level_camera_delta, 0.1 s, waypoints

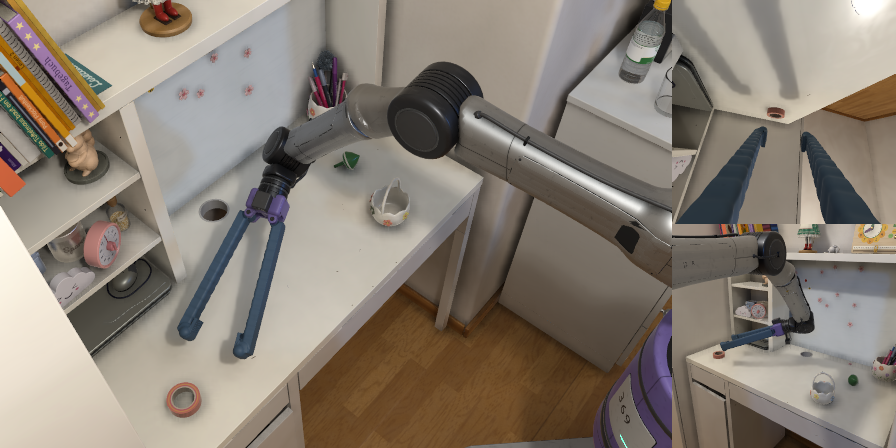R -235 1164 651, -33 36 -88, 94 -1 -35, 90. Camera 1277, 0 78 63, 100 0 0

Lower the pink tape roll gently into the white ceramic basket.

R459528488499493501500
